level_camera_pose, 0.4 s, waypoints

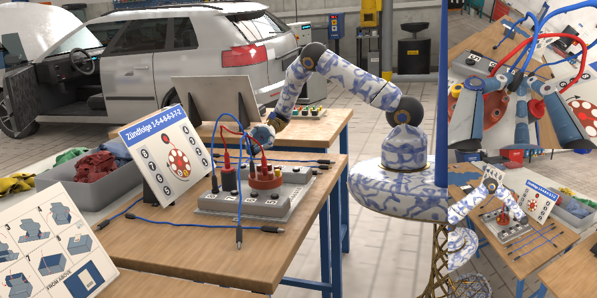R 44 506 1590, -53 20 -82, -84 1 54, 8, tips 0 -26 144, 4 1 146, -5 1 147. Base. Camera 1496, -3 30 95, 100 9 0
R511627647447520418416501554008t500500500i500500500m500500500 B500500500

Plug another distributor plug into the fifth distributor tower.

R511633646447517417416501553028t500522490i468483471m533483470
